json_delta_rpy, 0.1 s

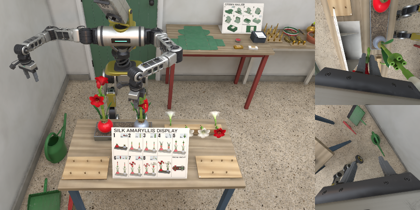R 191 -584 270, 0 0 -100, -45 -89 0, 64. L 527 102 339, 0 -1 -100, -96 28 0, 11. Base. Camera 1503 155 1254, -73 5 -68, 4 100 3

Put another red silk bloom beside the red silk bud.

{"left": {"position": {"x": -10.9, "y": -20.0, "z": 12.0}, "rotation": {"roll": 0.2, "pitch": -0.1, "yaw": 3.7}, "grip": 0.00}}
